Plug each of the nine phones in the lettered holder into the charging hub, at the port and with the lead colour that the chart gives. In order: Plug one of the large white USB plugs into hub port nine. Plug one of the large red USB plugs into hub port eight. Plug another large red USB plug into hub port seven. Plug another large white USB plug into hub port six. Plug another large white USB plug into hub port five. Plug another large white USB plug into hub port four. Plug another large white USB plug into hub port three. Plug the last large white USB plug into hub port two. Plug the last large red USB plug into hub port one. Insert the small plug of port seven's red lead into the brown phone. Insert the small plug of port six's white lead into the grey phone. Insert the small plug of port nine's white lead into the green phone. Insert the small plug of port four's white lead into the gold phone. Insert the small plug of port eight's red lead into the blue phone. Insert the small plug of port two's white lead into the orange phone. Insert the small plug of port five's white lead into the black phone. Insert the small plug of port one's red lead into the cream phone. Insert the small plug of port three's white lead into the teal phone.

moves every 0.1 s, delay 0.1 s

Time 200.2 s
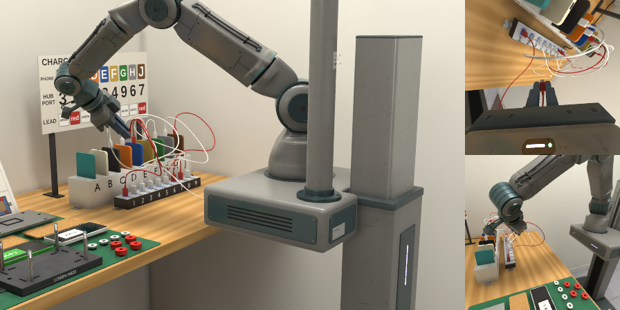C511 R428572673552570549480454586011e464486605

R462503519482466484500
R465506522484467485500
R467510522485470486500
R471513520488476489500
R476515518492482492500
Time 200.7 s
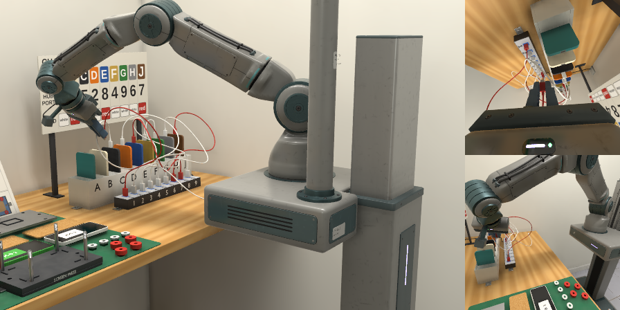C511 R409575683542573554427492568011e459496616

R483514513496489495500
R490510508499495498500
R495505504500498500500
hold
hold
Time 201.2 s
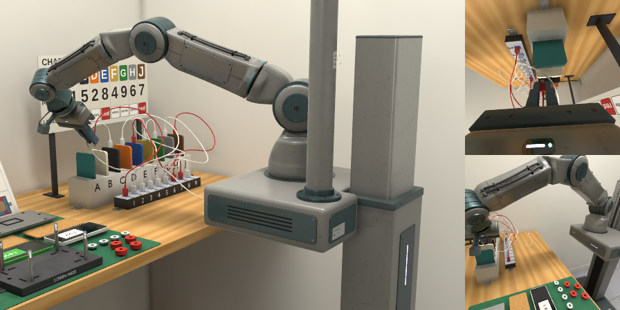C511 R402580688539574555418500557011e455506622

hold
hold
hold
hold
hold
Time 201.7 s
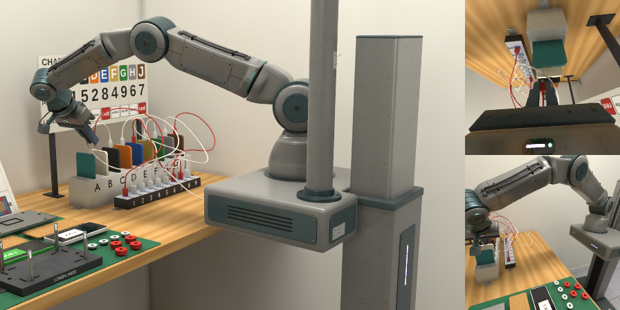C511 R402580688539574555418500557011e455506622

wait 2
R500501505
R501503512499500500500
R501505518
R500506520499500501500
R500506514
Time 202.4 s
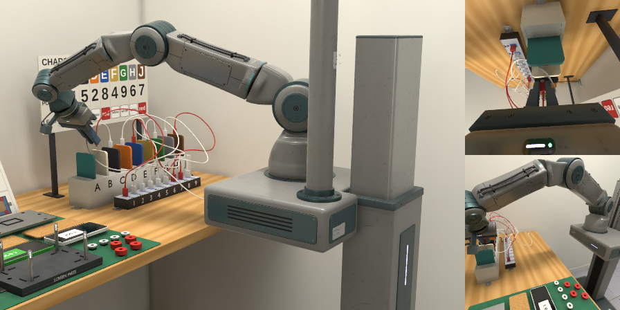C511 R402581693539574555418501557011e455508624

R500507508
R500506503
R500506501
R500507500
R500509500
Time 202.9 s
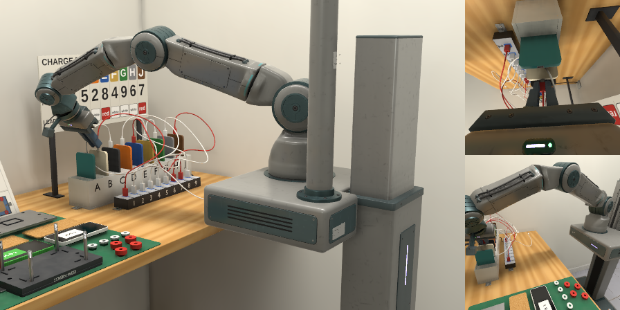C511 R402584696538575554418500557011e455512627

R500510500
R500512499
R500511499
hold
R500508500498500501500
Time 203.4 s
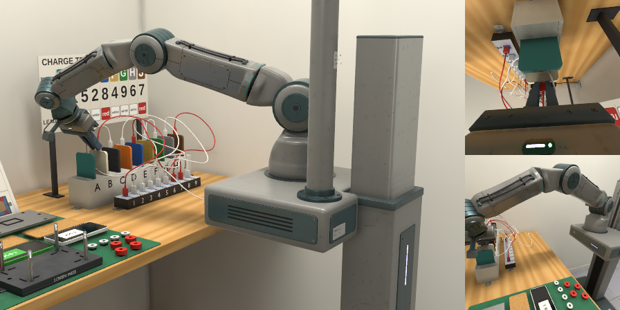C511 R402586696539574556418500557011e454513627

hold
R500507500
R500504499
R500500500
R500500500
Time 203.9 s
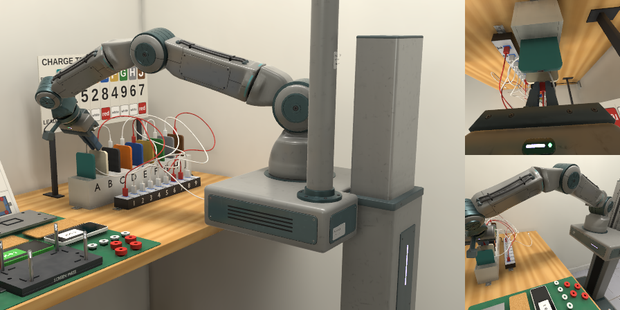C511 R402586696538574555418500557011e454513627

R500500500499500500510
hold
hold
hold
hold
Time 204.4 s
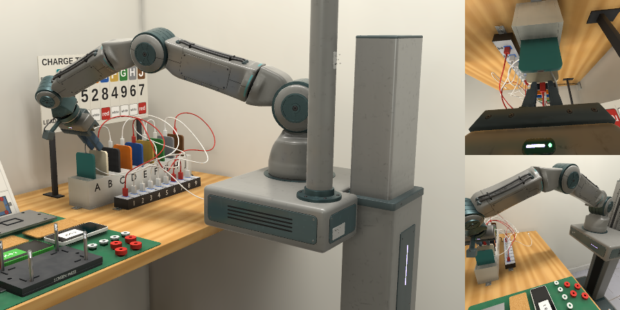C511 R402586696538575554418501557021e454513627

hold
R499496497
R498491494500501501500
R497481488502503504500
R498473484504506507500
R504464483506511512500
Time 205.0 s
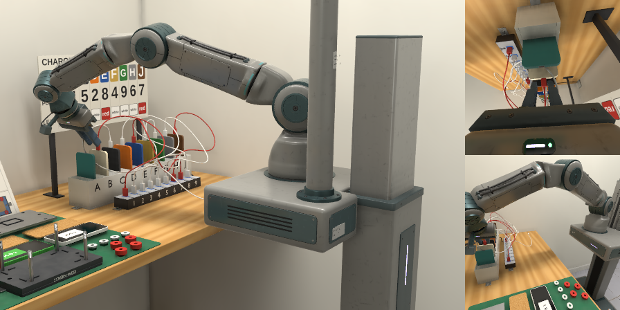C511 R402582694537575554419498559021e455510626

R513461487508516517500
R526463497509520522500
R538469506510523524500e530447482
R547478515511525525500
R552486521511525525500
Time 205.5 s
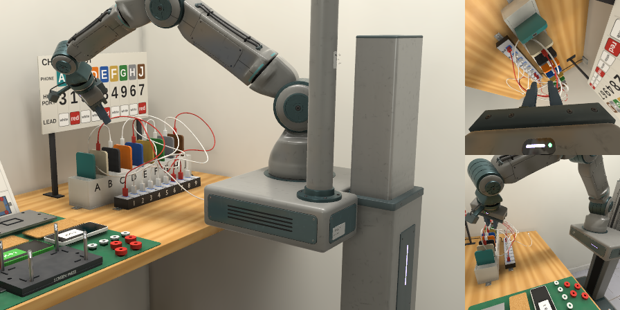C511 R411564690529578556445466576021e465486617

R554493526510525524500
R555496528509525524500
R555499528508525523500
R555501527508525522500
R556504527508526521500
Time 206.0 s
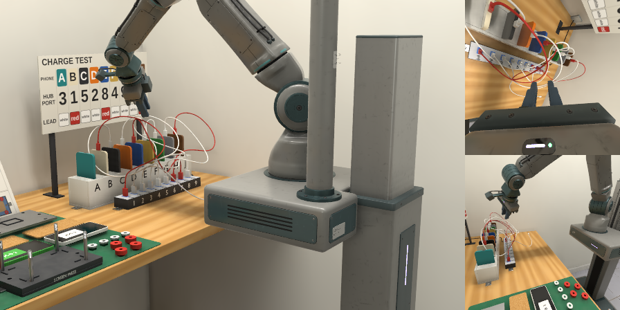C511 R439560702520578559503439579021e480470613

R556506527507526521500
R555508527507526520500
R556511526506526520500
R555515525505527519500
R555517524505527518500
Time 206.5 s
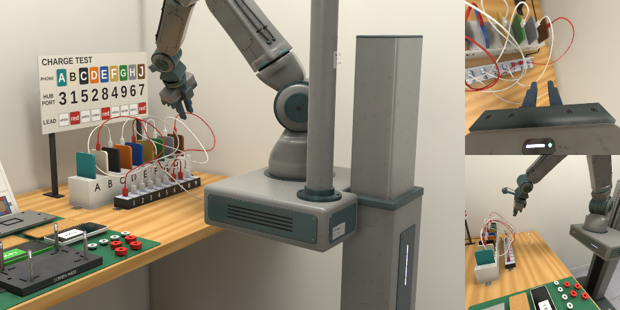C511 R471565717519578560563444553021e485466615

R555520524504527517500
R554522522504528517500
R554526521503528516500
R552528520503528515500
R551531519502529515500
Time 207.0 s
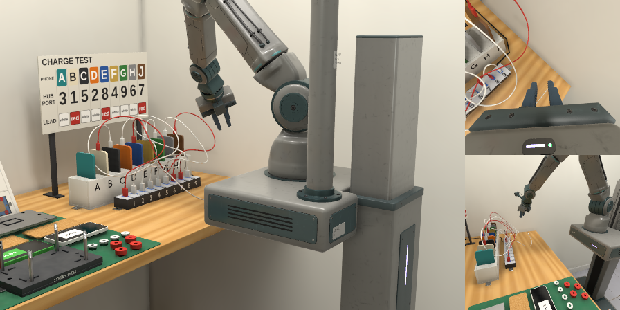C511 R499577729524580555594466509021e485471628

R549534518502529515500
R545539516501530514500
R540543513501530513500
R532547510501527512500
R524549507501524510500
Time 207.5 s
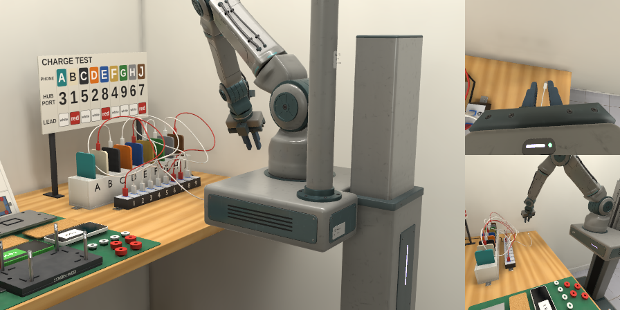C511 R520594736530585544592488462021e489481650

R516545504500518508500
R509538502500513505500
R504526501500507503500
R501516500500503501500
R500507500
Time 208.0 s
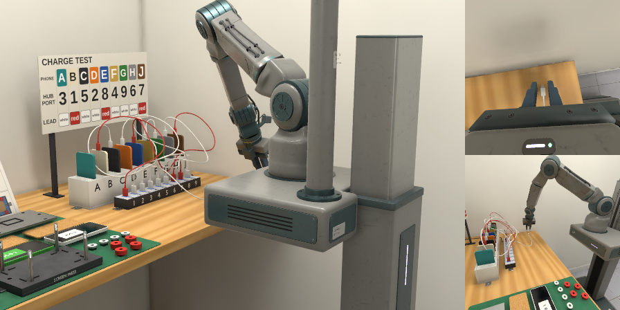C511 R528615739531588535577498436021e491495665

hold
hold
hold
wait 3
R498503498504500497500
R496507495509500493500
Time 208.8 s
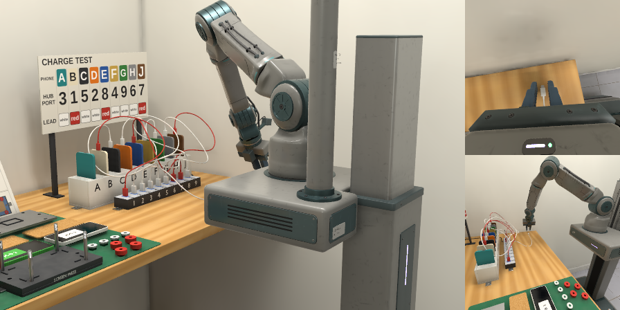C511 R528617739531588536576499436021e491496666

R492511491514499489500
R492511491517499486500
R494511494515499488500
R497510498511500491500
R502509501506500495500
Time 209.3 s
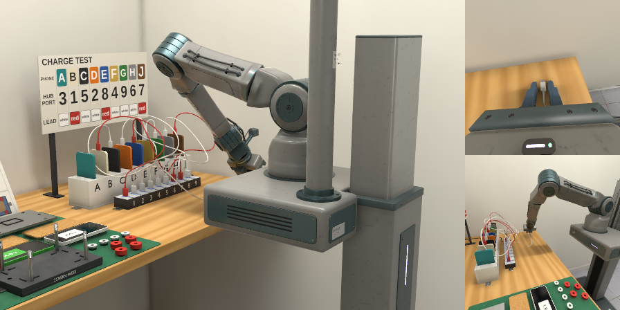C511 R525622735546570555577500436021e465517651

R502507502
R502504502
R502503501
hold
R500501500500500500479
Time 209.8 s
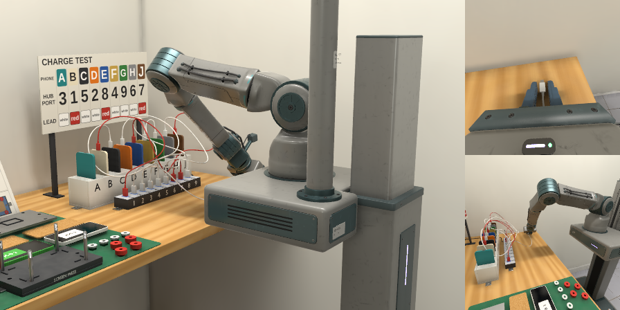C511 R526625736548566557577499436021e461526648

hold
hold
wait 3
R500496500499500500500
R499490500
R495479500496498498500
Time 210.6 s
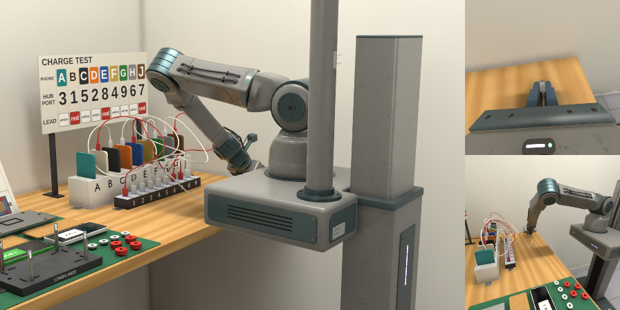C511 R526624736548567557577499437011e461526648

R491469499492496495500
R484460498487493491500
R478455497482491488500
R471453494478489486500
R466454490476489484500
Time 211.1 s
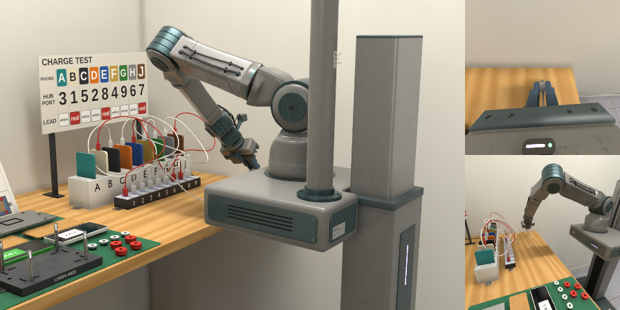C511 R520608735550571550582480446011e462511643

R462459482476489484500
R459465475477489484500
R458471468479489485500
R457477463480488485500
R456481459481488486500
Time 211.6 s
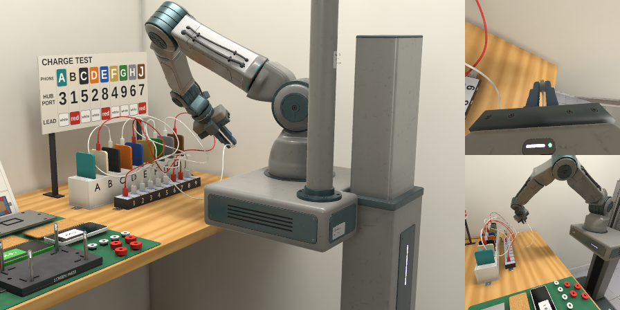C511 R500588725562572532578442479011e463498632

R457484458483488487500
R457487457484488487500
R458489456485487488500
R458490455485486488500
R458491455485484489500
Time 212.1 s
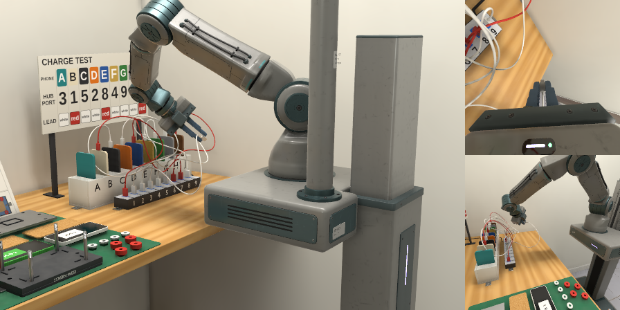C511 R478579704572565526563424516011e460494617

R458492456485482490500
R457493457484481491500
R456493458483479491500
R455493460482477492500
R453494462481474492500
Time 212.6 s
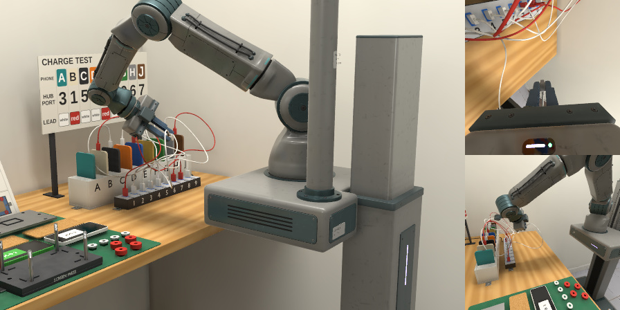C511 R456575681573560533537425554011e460492605

R452494465480472492500e500499486
R450495471479470491500e499502490
R450496477479469491500
R452497488479469491500
R453499498479469491500
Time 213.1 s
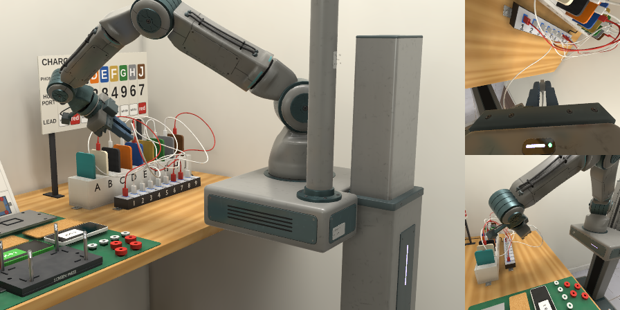C511 R433572666564563544496445584011e460491599

R455501509480468490500
R457503517481467489500
R460507522483468490500
R463511524486472491500
R469514523490478493500
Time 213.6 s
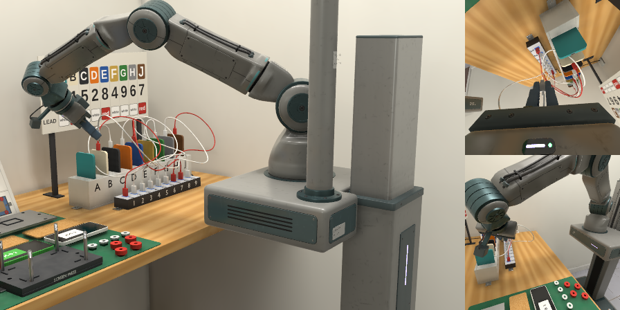C511 R409572668549570552441483579011e456499608

R475515519493484495500
R483513513496490498500
R490509508498495499500
R496505504
R499502502
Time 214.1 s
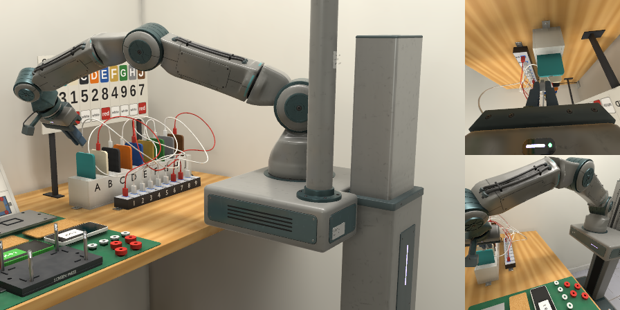C511 R395579677539574555418500558011e452511615

hold
hold
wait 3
R500501506
R500503512
R500505518
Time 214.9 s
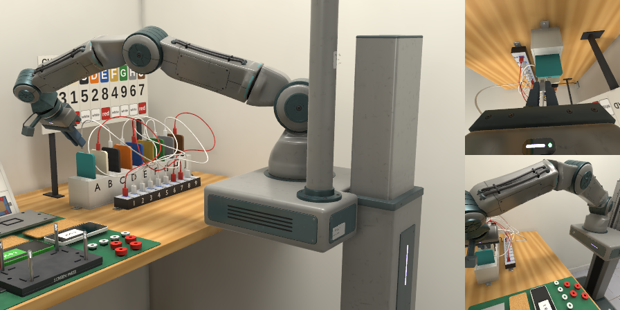C511 R395580678539574555418500557011e452512616

R500505519
R501506515500500501500
R500507509
R500506504
R500506501
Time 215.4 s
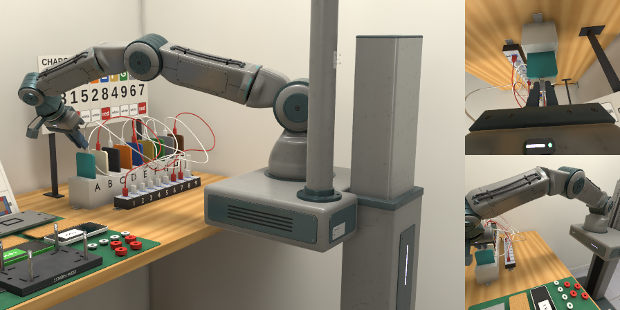C511 R395583686539574555418500558011e451517621

R500507500
R500509500
R500510500
R500512500
hold
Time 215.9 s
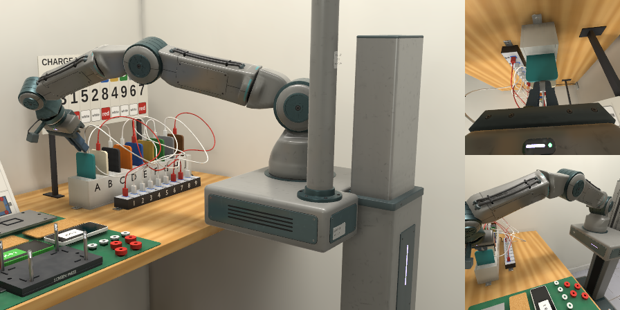C511 R395585686539573556418499558011e451519621

hold
R500507500
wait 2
R500503500
R500500500
hold
R500500500499500500510
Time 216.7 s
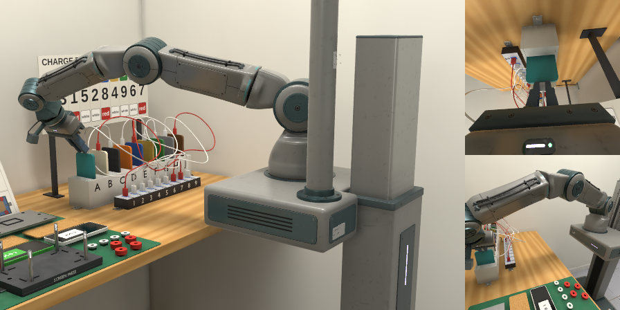C511 R395586686539574555418500558011e451519621

hold
hold
hold
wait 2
R499497498
R498493495
